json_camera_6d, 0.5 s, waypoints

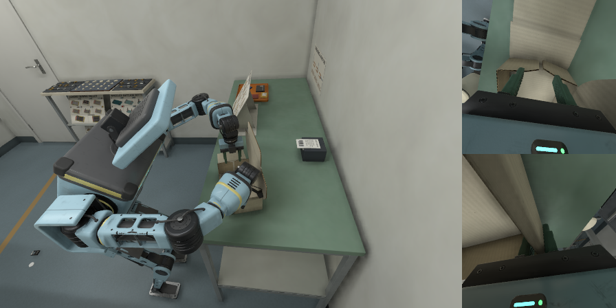R -3 234 922, -32 78 54, 12 60 -79, 17. L 9 28 1081, 8 76 64, 99 -15 5, 59. Base. Camera 802, -8 -76 -64
{"right": {"position": [-0.003, 0.234, 0.922], "rotation": [0.939, 0.187, 0.287, 0.122, 0.601, -0.790], "gripper": 0.017}, "left": {"position": [0.009, 0.028, 1.081], "rotation": [-0.137, -0.626, 0.767, 0.987, -0.150, 0.053], "gripper": 0.059}, "base": [0.000, 0.000, 0.000]}

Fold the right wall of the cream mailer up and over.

{"right": {"position": [-0.002, 0.245, 0.930], "rotation": [0.930, 0.214, 0.300, 0.122, 0.591, -0.798], "gripper": 0.007}, "left": {"position": [0.013, 0.041, 1.082], "rotation": [-0.137, -0.629, 0.765, 0.988, -0.146, 0.057], "gripper": 0.057}, "base": [0.000, 0.000, 0.000]}
